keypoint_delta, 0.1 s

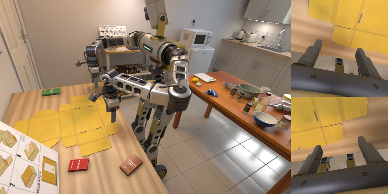R -290 486 903, 3 100 -5, -47 6 88, 74. L -126 488 593, -3 100 5, -47 -6 88, 70. Base. Camera 1466, 5 53 85, 100 -10 0

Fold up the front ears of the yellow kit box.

R508543496488501520512498478 L504543504509501482490499517 B500500500
